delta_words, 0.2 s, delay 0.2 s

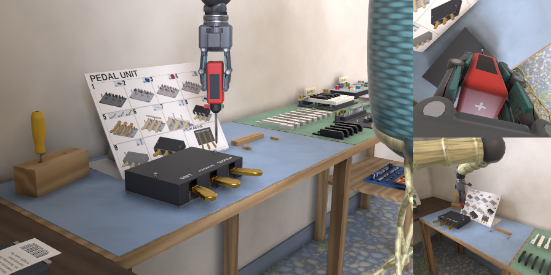R 24 185 1254, 0 100 0, 99 0 -12, 42. Camera 432, 0 26 97, 100 0 0

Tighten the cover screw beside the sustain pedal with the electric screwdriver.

R down 1 tipaway 0 close 10
